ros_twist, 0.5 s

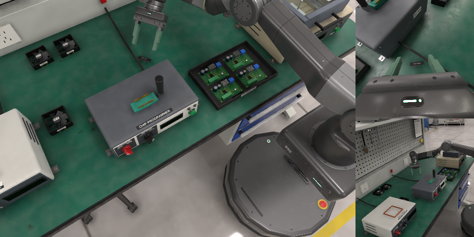R 373 -659 857, 60 43 -67, 58 -81 0, 72. Camera 638 -23 1586, -25 -38 -89, -84 54 1

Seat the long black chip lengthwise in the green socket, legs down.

twist: {linear: {x: 0.003, y: -0.004, z: -0.041}, angular: {x: 0.01, y: 0.00, z: 0.05}}
gripper: {position: 0.072}
